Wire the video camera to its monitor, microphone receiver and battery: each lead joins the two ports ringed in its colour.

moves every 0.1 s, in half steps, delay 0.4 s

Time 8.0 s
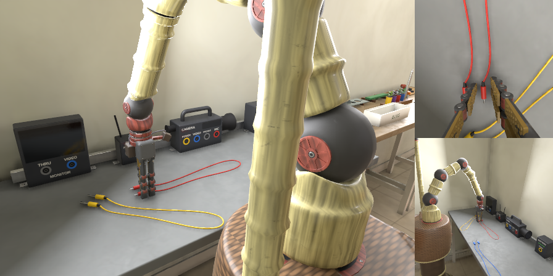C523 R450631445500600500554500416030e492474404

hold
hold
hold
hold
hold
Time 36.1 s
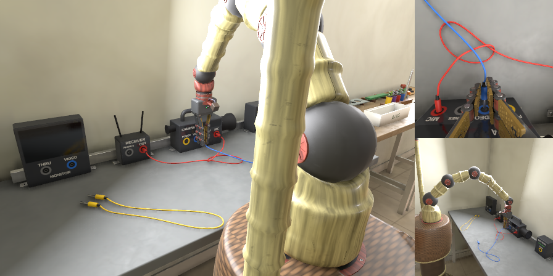C523 R496620521500600500417500444012e521489439

R489496511
R487494515502500500500
R487494517
R485492519
R485492521504500502500
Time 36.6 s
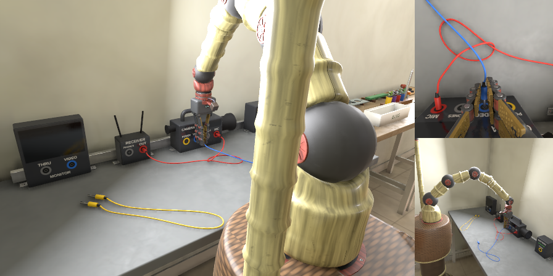C523 R495620523500600500417500444012e520490439

R480490527
R480490529
R483490525
hold
hold
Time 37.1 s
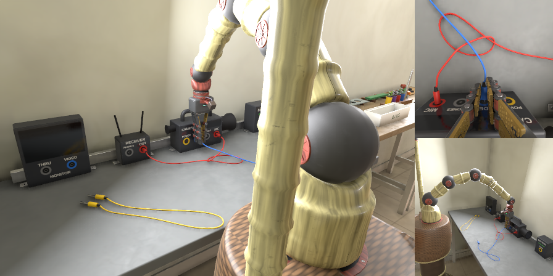C523 R493620525500600500417500444012e519493441

R496492506
R502496496504500502518
R502496494
R502496492
hold
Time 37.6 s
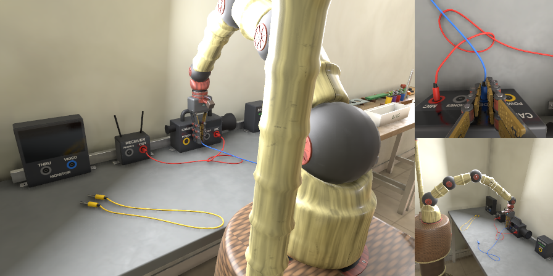C523 R492620527501600499417500444012e518496443

hold
hold
hold
R500496498
hold
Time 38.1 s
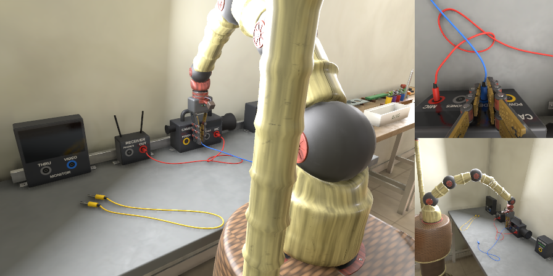C523 R492621527500600500417500443017e519493442

hold
hold
R505482490
R511468483
R528448466502492500500
R545440446502482500500
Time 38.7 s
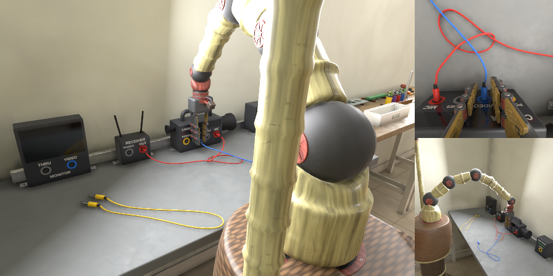C523 R492620526500600500417500444030e519493441

R566446430502468502500
R583464420502454502500
R591482419502444504500
R593494419502436504500
R593500419500432504500
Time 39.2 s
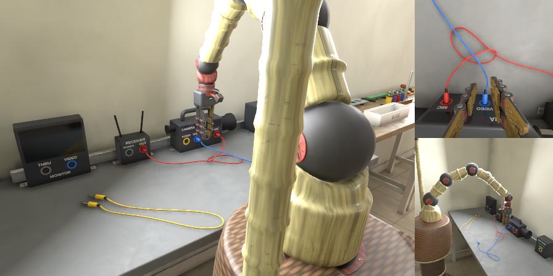C523 R500610518499600502423501436030e523482434

R591498419500430504500
R591496417500430506500
R591496417500430506500
R591496417498432506500
R591500419498436504500
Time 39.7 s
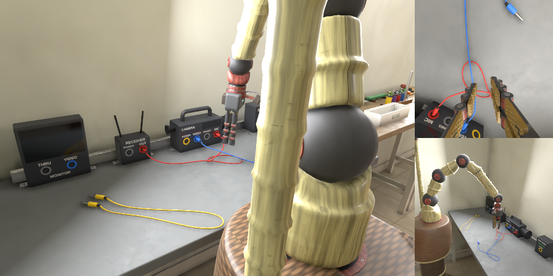C523 R524607496493600503470500405030e537466420

R589508421498444504500
R582518426496452504500
R559536445496466502500
R536548466498480500500
R515544483498490498500
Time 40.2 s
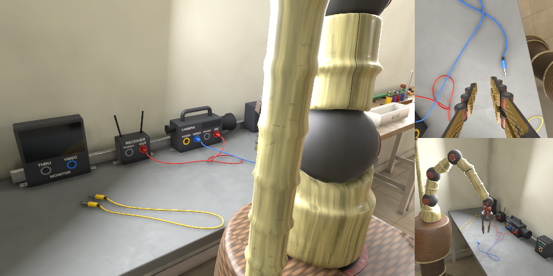C523 R549607475487599497531501405030e551459409

R504526494
R500510496
R500500496
hold
hold
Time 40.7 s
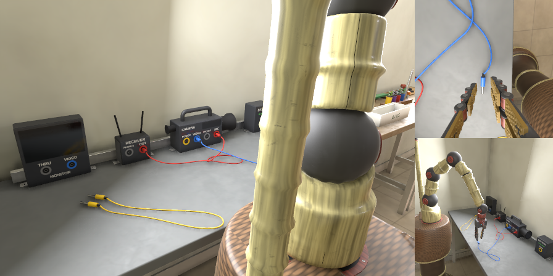C523 R561618464486599492551500414030e559463410

R500508498500504500500
R500520498500506500500
R500532498500510500500
R500536500502514500500
R500534498
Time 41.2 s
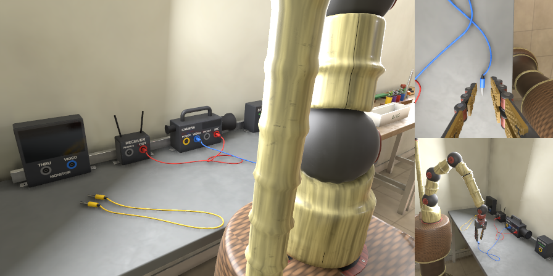C523 R561619464486599492551500414030e559464411

R500526496
R498516496
R498508498
hold
hold
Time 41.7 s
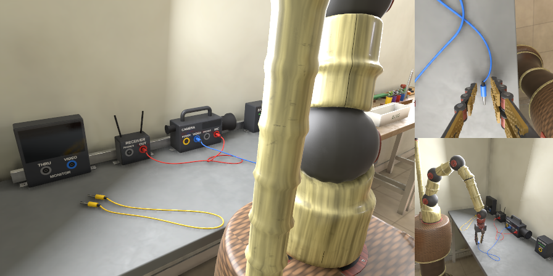C523 R561628464486599493544500410030e561469417

R500500498500500500470
hold
hold
hold
hold
hold
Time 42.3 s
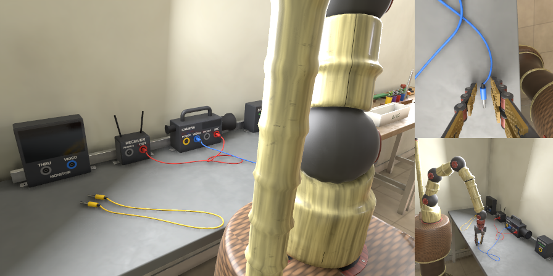C523 R561630464486599493544500410030e561471418

R498498496
hold
hold
hold
R496490496
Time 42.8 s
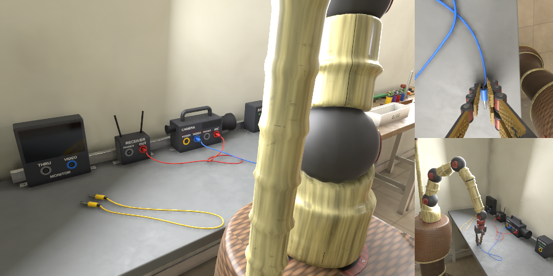C523 R561631465486599493544500410014e561471419

R492476496
R478452495500502500500
R456430492500506500500
R429426488500512500500
R403440483500518500500
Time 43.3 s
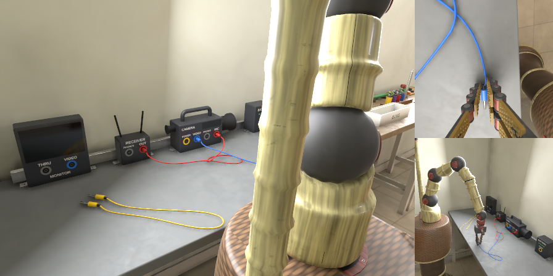C523 R561630464486599493544500410013e561470418

R385464482500524500500
R377484481500528502500
R375496481500530504500
R377498479500532504500
R377498479500536504500
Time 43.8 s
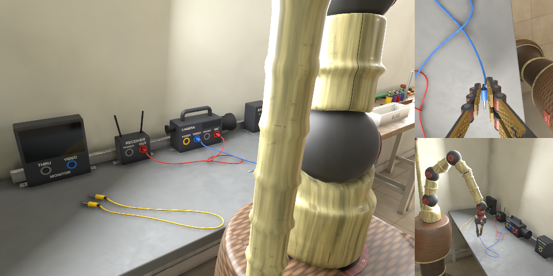C523 R546615462486599495536500407013e551460407

R375500479500538502500
R375500479500538502500
R373500481500538504500
R375498481500540504500
R375498479500540502500
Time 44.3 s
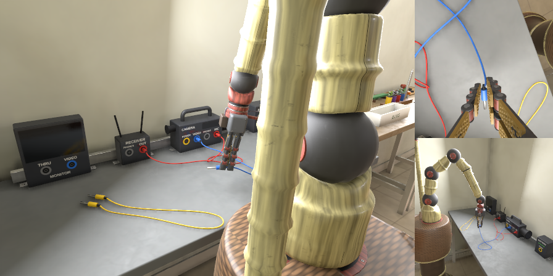C523 R512613457486599499507500400013e535457401

R375498481502540504500
R375500481500540504500
R375500483500540504500
R375500483500538502500
R375498481500536502500
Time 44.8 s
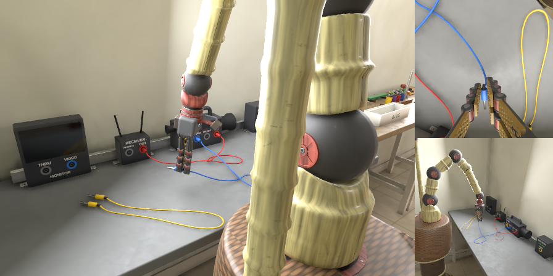C523 R478614452487599505471501404013e518458399

R377498481500534502500
R377498481500532504500
R377500483500530504500
R377500487500526502500
R380504491500524502500
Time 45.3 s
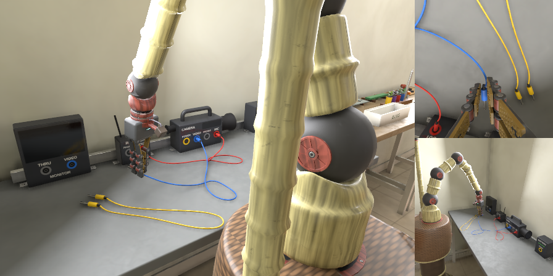C523 R443614447489599510439501421013e499463396

R396510502502518502500
R419518518502510502500
R447518525
R475514525
R493506518
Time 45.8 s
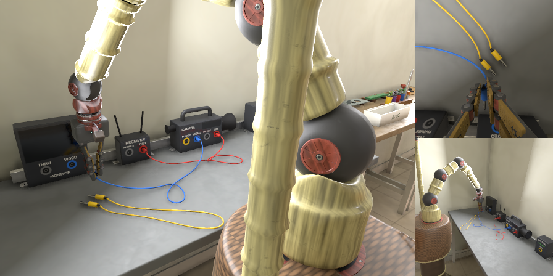C523 R409615443492599512420501440013e480474393

R500498506
hold
hold
hold
hold
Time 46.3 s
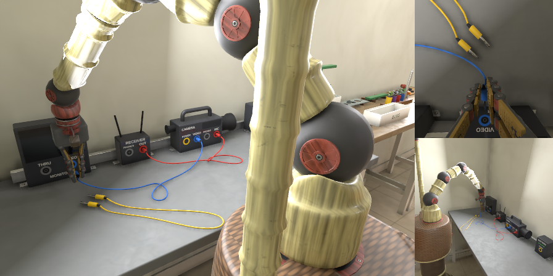C523 R395620448492599513417501444013e472484396

R504496502
R506496502
R506496502
hold
hold
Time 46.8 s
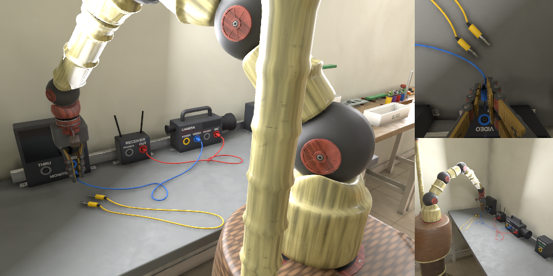C523 R395620448492599513417501443013e472484396

hold
R495496510498502500500
R489496521
R484496527498500500500
R487496525
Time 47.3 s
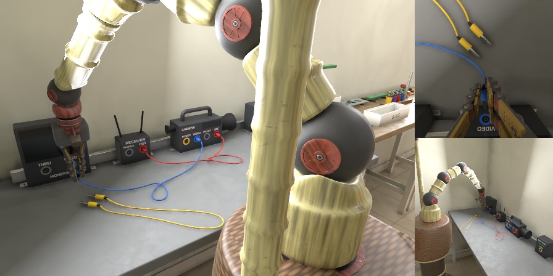C523 R396620449492599513417501444013e472484397

R489496519
R491494514
R495494512
R497496510
R500496506
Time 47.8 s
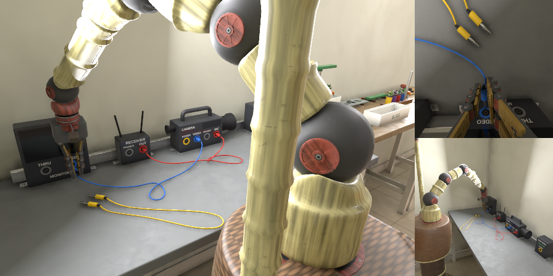C523 R392620455492599511417500444013e470488400

hold
hold
hold
R500496506
R493496514
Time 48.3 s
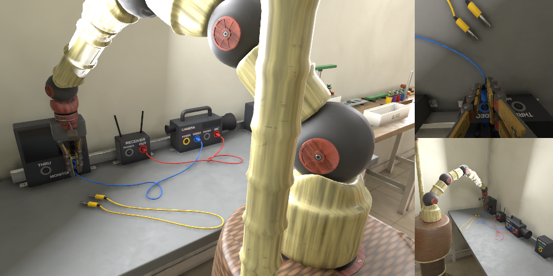C523 R390620457492599512417500444013e469490401

R491494518502502500500
R489494519
R489492521502500502500
R487490523
R484490527504500504500
R484490527
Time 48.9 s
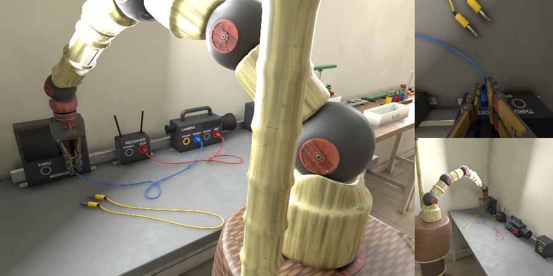C523 R388619459492599512417500444013e468492402

R489490521
hold
hold
R498492508
R504496498504502502518
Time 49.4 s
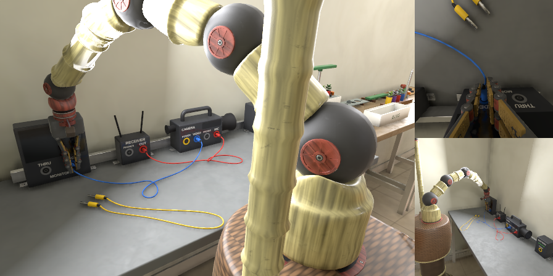C523 R386620462493599511418500443013e467496404

R506496496
Re490498503
hold
hold
hold
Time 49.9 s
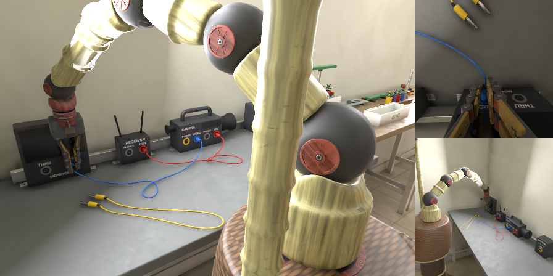C523 R386620462492599511417500444013e467495404

hold
hold
R502496498
hold
hold
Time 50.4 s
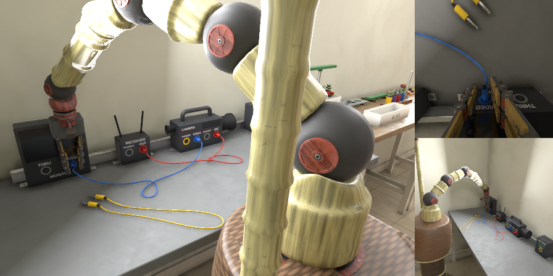C523 R387620462492599512417500444031e467494404

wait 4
R502496498
hold
hold
hold
R508482492
R515464481
R528440462
R545428438496500498500
R559430419490500493500
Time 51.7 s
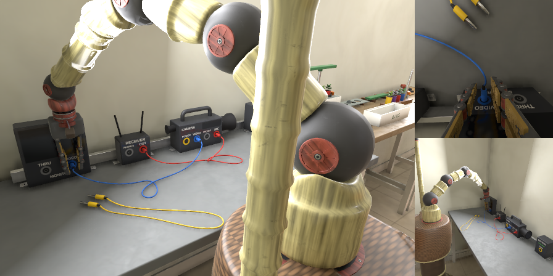C523 R387620461492599512417500444031e467494403

R567446410485500489500
R561462417483500489500
R550474433485500489500
R535484454
R524490471
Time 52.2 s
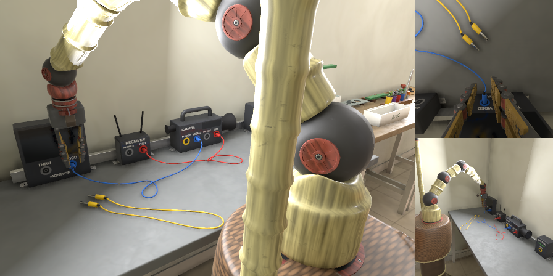C523 R395606449493599510417500444031e475478395

R513492485
hold
hold
hold
Re490506507
